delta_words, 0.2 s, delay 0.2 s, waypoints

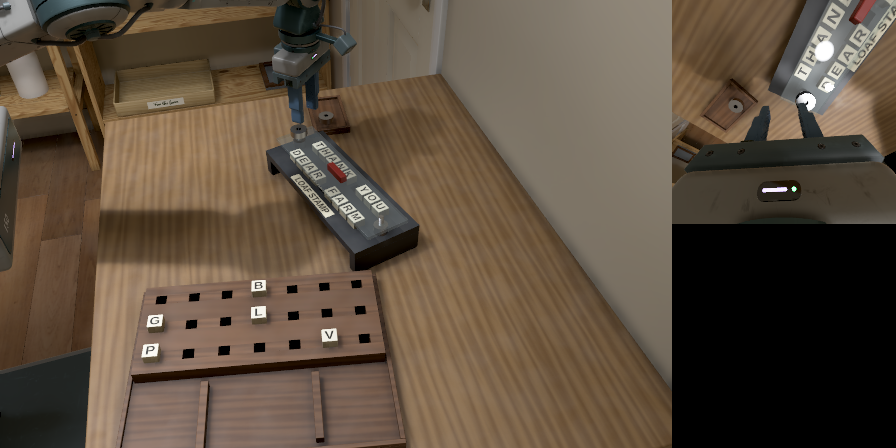R -69 595 943, 0 100 -1, -47 -1 -88, 40. Camera 697, -2 68 73, 100 2 0

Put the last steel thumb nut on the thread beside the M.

R right 22 down 16 away 69 tipaway 1 ccw 43
